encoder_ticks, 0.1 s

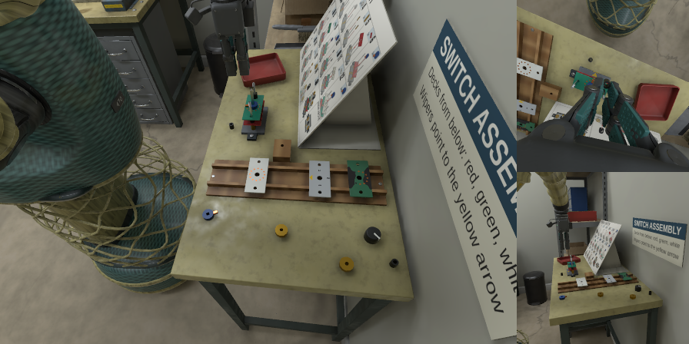R joints 132 27 69 122 -57 -73 80, 522 28 152, 0 0 -100, -4 100 0, 10. Torso joints 427. Camera 642 -550 521, -11 59 -80, 99 7 -8
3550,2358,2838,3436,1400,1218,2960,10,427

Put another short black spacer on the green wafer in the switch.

3587,2385,2787,3428,1418,1222,3109,8,426
